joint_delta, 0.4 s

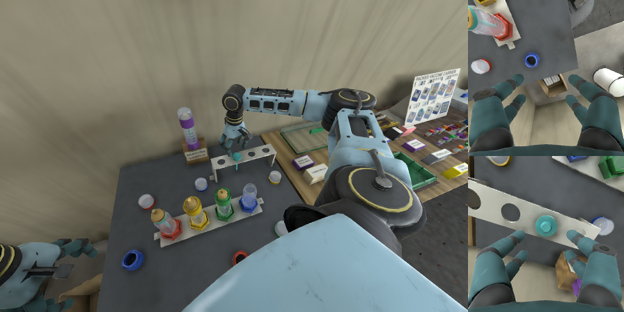R joints 83 69 -90 101 87 -84 -58, 470 -342 155, 0 1 -100, 0 100 1, 60, tips 19 -38 131, 19 38 131, -19 38 131, -19 -38 131. L joints 96 66 -92 135 -86 90 -150, 345 198 221, 0 0 -100, -78 63 0, 66, tips 19 41 131, 19 -41 131, -19 -41 131, -19 41 131. Torso joints 713. Base. Camera 114 -50 630, 51 -41 -76, -63 -78 0

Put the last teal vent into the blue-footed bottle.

R500498500501500499503501t500500500i500501500m500500500r500500500 L500500500500500500500501i500500501m500500500r500500500 B500500500
